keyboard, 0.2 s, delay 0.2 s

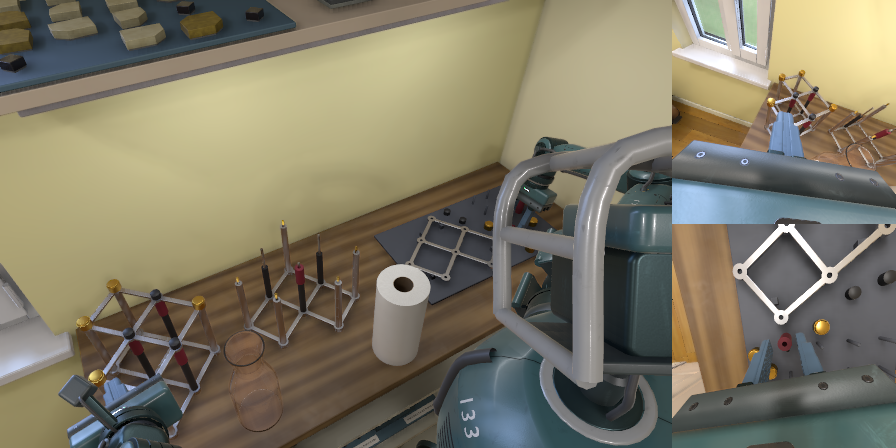R 448 840 882, -24 96 -17, -57 0 82, 34. L -300 589 304, -54 49 68, 78 -1 63, 0. Base. Camera 906, -1 69 73, 100 1 0

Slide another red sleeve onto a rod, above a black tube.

R> f4
